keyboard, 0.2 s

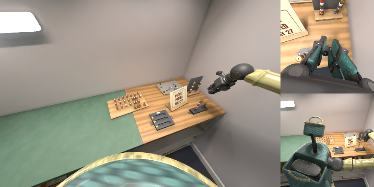R 543 465 536, 3 91 41, 100 0 -7, 15. Base. Camera 670, 0 68 73, 100 0 0

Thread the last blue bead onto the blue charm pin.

> d2 f5 s4 x3
